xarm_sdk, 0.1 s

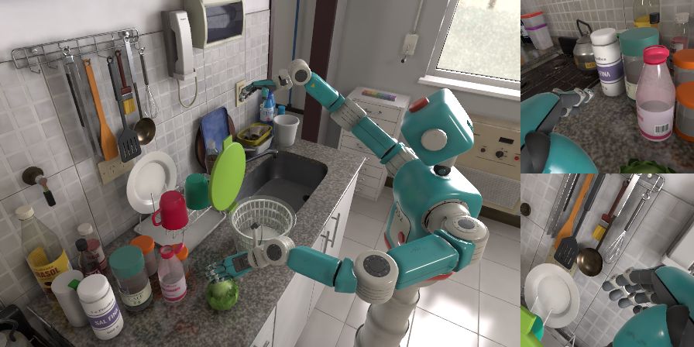R 485 -258 467, 46 32 -83, 86 -39 33, 52, tips 10 0 82, 14 62 83, 3 62 83, -8 63 80, -18 62 71. L 548 81 182, 37 -56 -74, -87 -50 -5, 63, tips 10 24 71, 14 -86 73, 2 -87 72, -8 -87 70, -20 -82 56. Camera 502 626 818, -5 -83 -56, -100 4 3
right.set_servo_cartesian([485.1, -258.1, 466.7, 158.3, -27.2, 75.9])
right.set_gripper_position(693)
right.move_thumb(9.8, 0.4, 82.3)
right.move_index(13.9, 62.1, 82.6)
right.move_middle(2.6, 61.8, 82.7)
right.move_ring(-8.2, 62.5, 80.3)
right.move_little(-18.5, 62.1, 70.9)
left.set_servo_cartesian([548.1, 81.0, 181.7, -175.8, -42.0, -63.1])
left.set_gripper_position(850)
left.move_thumb(10.0, 23.9, 70.8)
left.move_index(14.2, -86.0, 72.7)
left.move_middle(2.5, -86.8, 72.1)
left.move_ring(-8.4, -86.5, 69.7)
left.move_little(-20.2, -82.0, 55.6)

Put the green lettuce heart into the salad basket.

right.set_servo_cartesian([485.6, -258.4, 446.8, 158.3, -27.2, 76.0])
right.set_gripper_position(695)
right.move_thumb(9.9, 0.1, 82.3)
right.move_index(13.8, 62.2, 82.7)
right.move_middle(2.7, 61.9, 82.7)
right.move_ring(-8.2, 62.4, 80.3)
right.move_little(-18.6, 63.2, 71.0)
left.set_servo_cartesian([548.2, 80.9, 162.4, -175.8, -42.0, -63.0])
left.move_thumb(10.0, 24.0, 70.7)
left.move_index(13.6, -87.6, 70.3)
left.move_ring(-8.4, -86.2, 69.5)
left.move_little(-19.4, -82.4, 55.1)
